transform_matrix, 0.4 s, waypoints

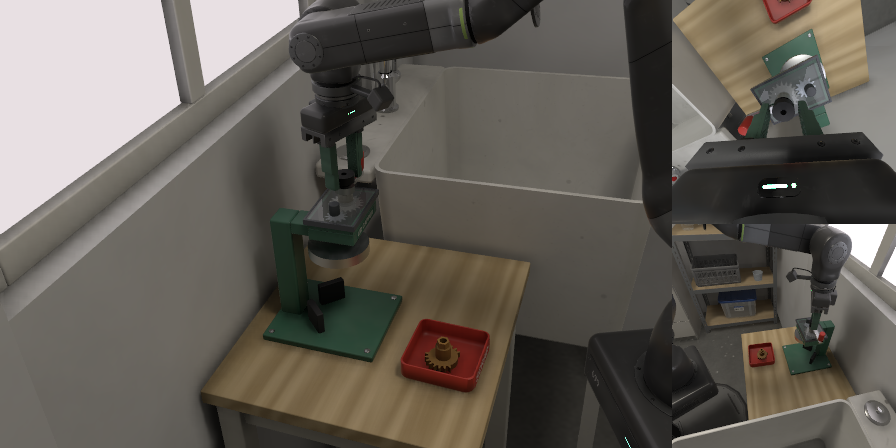R 516 -260 251, 0 0 -100, 71 70 -1, 40. Camera 544 700 761, -1 -85 -53, -100 5 -7
matrix: -0.702 0.712 -0.005 0.516 0.712 0.702 -0.004 -0.260 0.001 -0.006 -1.000 0.251; gripper: 0.040

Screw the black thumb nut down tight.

matrix: -0.740 0.672 0.000 0.516 0.672 0.740 -0.004 -0.260 -0.003 -0.003 -1.000 0.251; gripper: 0.000
